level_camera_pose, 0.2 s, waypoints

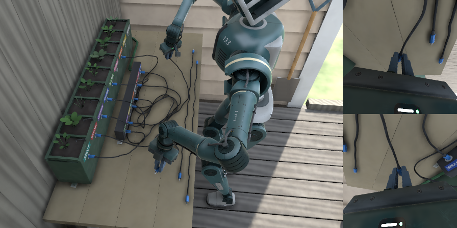R -28 1052 1311, -14 95 27, -82 4 -58, 11. L -64 1077 623, -21 95 -23, 81 4 -58, 11. Base. Camera 1961, -1 76 65, 100 1 0
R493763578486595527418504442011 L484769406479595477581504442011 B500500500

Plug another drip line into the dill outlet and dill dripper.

R485759580482595526429506430000 L481769420474595482570505429000
